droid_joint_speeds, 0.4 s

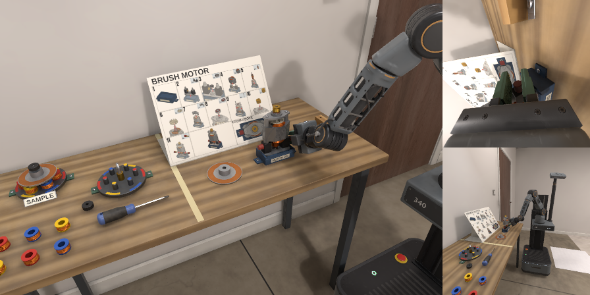R joints 41 34 121 -114 48 63, 339 -415 59, -3 -88 -48, 1 48 -88, 20. Torso joints 433. Base. Camera 912 314 634, -32 -77 -56, -90 42 -6

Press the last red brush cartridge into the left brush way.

[0.05, -0.26, 0.27, -0.07, -0.02, 0.02, 0.36, 0.000, 0.000, 0.000, 0.000]
